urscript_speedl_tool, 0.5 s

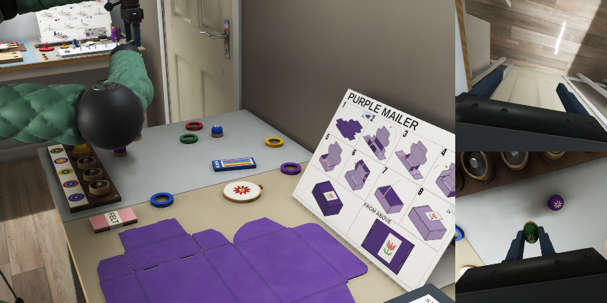R -276 550 1301, 1 100 0, -44 0 90, 28. L -363 414 1863, 0 100 0, -44 0 90, 110. Base. Camera 647, -1 43 90, 100 1 0

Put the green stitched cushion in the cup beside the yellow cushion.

speedl(in_tool([0.214, 0.004, 0.004, 0.00, 0.00, 0.00]), a=5) # right
rq_move(198) # right
speedl(in_tool([0.000, 0.000, 0.000, 0.00, 0.00, 0.00]), a=5) # left
rq_move(0) # left
set_base([0.000, 0.000, 0.000])
